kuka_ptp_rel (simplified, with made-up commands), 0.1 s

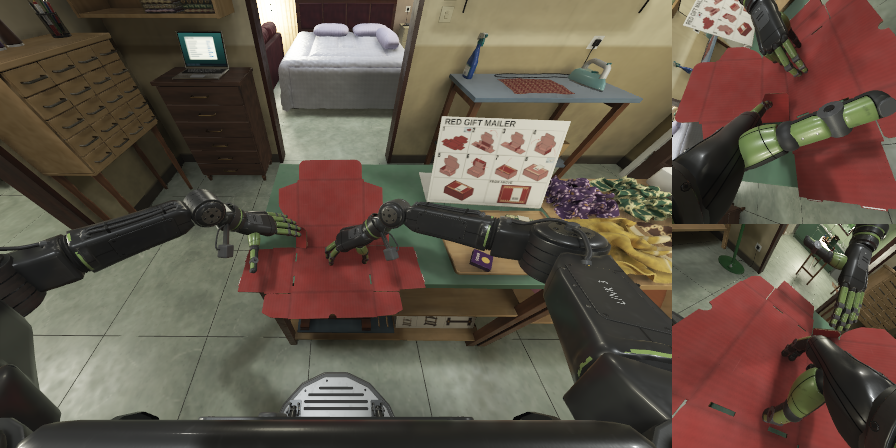R joints 69 31 -94 85 101 -45 -48, 464 -35 816, 1 2 -100, 2 100 2, 86, tips 15 -4 124, 24 97 125, 6 97 125, -9 40 66, -21 39 59. L joints 67 56 -83 101 78 -48 -25, 489 210 862, 12 16 -98, -42 90 10, 96, tips 122 -1 31, 28 -145 95, 5 -153 102, -18 -145 97, -39 -125 83. Torso joints 434. Base. Head 0 49. Camera 98 1 1401, 66 0 -75, 0 -100 0

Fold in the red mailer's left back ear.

R: PTP_REL {A1 -0.02, A2 0.00, A3 0.02, A4 -0.04, A5 0.04, A6 -0.02, A7 -0.06}
R: GRIP(82.3)
R: SET_middle({middle_x -1.1, middle_y 0.8, middle_z 0.1})
L: PTP_REL {A1 1.62, A2 -3.44, A3 -0.83, A4 -1.09, A5 -2.47, A6 -4.03, A7 3.16}
